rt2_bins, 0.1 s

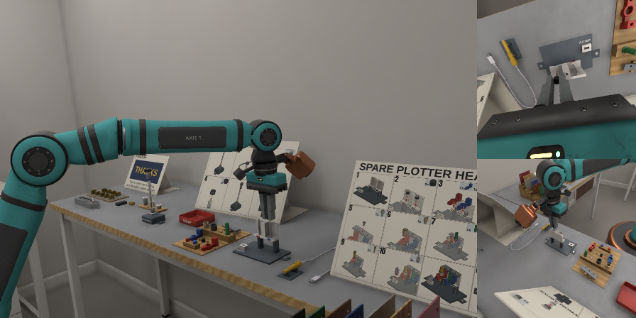R 862 -167 120, 0 0 -100, -29 96 0, 12. Camera 286 -1141 491, 45 88 -18, 88 -46 -8

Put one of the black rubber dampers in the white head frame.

0 128 128 127 128 128 128 254
